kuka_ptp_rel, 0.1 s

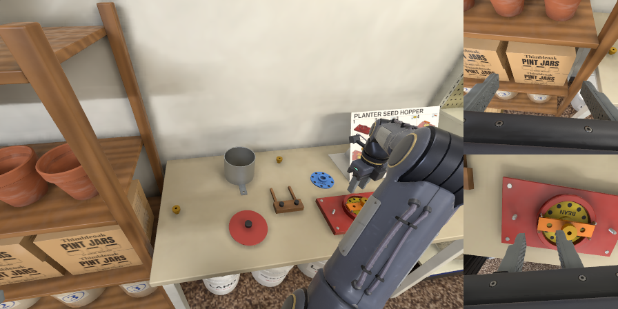R joints 51 20 -3 76 -11 68 130, 312 -624 1004, 0 0 -100, -4 -100 0, 39. L joints 34 -31 -9 130 41 44 91, 329 341 1137, 80 -17 -57, -23 -97 -4, 110. Torso joints 524. Base. Camera 49 -36 1548, 70 -31 -64, -41 -91 0

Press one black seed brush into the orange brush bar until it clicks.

R: PTP_REL {A1 -2.55, A2 -1.40, A3 0.87, A4 2.60, A5 -1.35, A6 -0.45, A7 -0.05}
